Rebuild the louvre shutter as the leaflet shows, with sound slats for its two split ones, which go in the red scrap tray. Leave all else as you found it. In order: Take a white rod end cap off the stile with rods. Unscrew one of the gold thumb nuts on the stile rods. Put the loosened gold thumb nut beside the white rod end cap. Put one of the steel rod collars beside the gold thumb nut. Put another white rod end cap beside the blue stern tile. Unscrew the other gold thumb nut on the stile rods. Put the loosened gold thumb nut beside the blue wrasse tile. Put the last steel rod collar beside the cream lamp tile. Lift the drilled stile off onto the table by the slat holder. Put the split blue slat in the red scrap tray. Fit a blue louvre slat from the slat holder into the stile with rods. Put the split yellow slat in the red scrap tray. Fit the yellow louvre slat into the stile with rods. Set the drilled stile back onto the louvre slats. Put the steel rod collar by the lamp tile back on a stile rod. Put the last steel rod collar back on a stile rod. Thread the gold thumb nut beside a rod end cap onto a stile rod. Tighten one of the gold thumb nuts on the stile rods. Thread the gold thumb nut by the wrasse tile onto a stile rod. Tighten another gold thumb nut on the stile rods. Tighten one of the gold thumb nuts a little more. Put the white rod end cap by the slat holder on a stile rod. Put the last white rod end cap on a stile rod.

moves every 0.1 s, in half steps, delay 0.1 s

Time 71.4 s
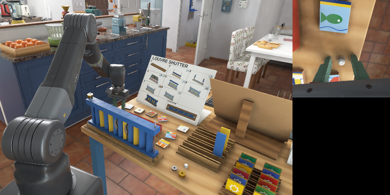C527 R464657517500600500407500538040e440533455

R501468498
R499444496500512500500
R496422493500534500500
R490406485500560500500
R484400475500580500500
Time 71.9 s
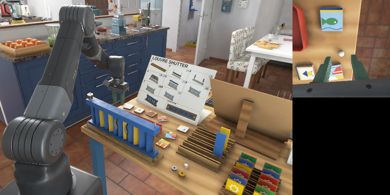C527 R463640516500600500420500560040e439523448

R478404467499592502500
R471412461499598502500
R468422456498600499500
R466430451498600499500
R463438446500602500500
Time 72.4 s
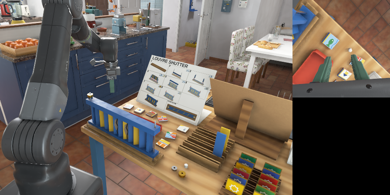C527 R455617505500600500500500600040e433506431

R460442441500602500500
R453448436499600502500
R449454428499600502500
R448466426500592500500
R449486428500578500500
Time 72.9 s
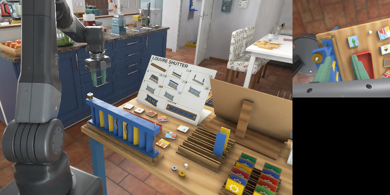C527 R442604487500600500581500559040e428494411

R459506443499558502500
R476522465498538501500
R490524483498522499500
R498512493
hold
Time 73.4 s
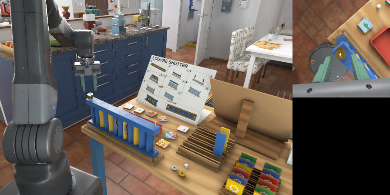C527 R436608479500600500596500529040e425492407

hold
R498516499
R498532499
R500536500
R501530498
R501518498
